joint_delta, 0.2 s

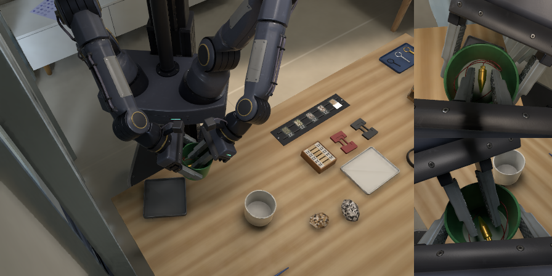R joints -43 47 -17 90 51 47 81, 439 177 167, -7 70 -72, 100 10 0, 88. L joints 32 15 22 114 28 43 84, 438 170 171, 26 -65 -71, -90 -42 6, 23. Torso joints 460. Camera 985 282 1018, -59 -8 -80, -11 99 -2

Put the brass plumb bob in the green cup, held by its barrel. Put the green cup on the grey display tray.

R501499500502500499499492 L522456488481499571497500
